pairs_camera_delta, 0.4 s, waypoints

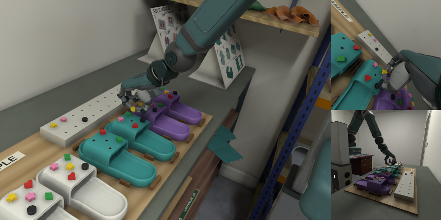R -91 1 799, -11 79 61, -85 -39 36, 5, tips 17 32 106, 18 60 108, 6 44 67. Base. Camera 518, 16 -85 -50

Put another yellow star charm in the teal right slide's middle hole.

position x=-1 y=+2 z=+0 rotation rx=+0.0 ry=+0.1 rz=+0.0 grip=-3 thumb thumb_x=+0 thumb_y=+1 thumb_z=-1 index index_x=+1 index_y=-4 index_z=-2 middle middle_x=+0 middle_y=+0 middle_z=+0 | base forward=+0 left=+0 turn_left=+0.0
